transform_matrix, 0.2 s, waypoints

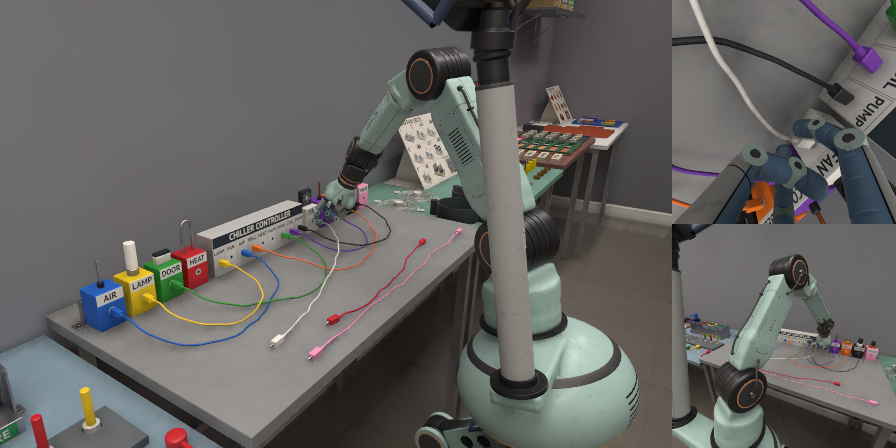R 544 -176 862, 48 0 -88, 88 -1 48, 29, tips 0 29 102, 17 9 146, -17 9 146. Base. Camera -253 933 1354, 53 -77 -34, -82 -57 1
matrix: 0.004 0.878 0.479 0.544 1.000 -0.005 0.001 -0.176 0.004 0.479 -0.878 0.862; gripper: 0.029; thumb: 0.000 0.029 0.102; index: 0.017 0.009 0.146; middle: -0.017 0.009 0.146
base: 0.000 0.000 0.000

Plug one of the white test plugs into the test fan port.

matrix: 0.004 0.878 0.479 0.544 1.000 -0.006 0.001 -0.176 0.004 0.479 -0.878 0.862; gripper: 0.017; index: 0.008 0.005 0.146; middle: -0.009 0.005 0.146
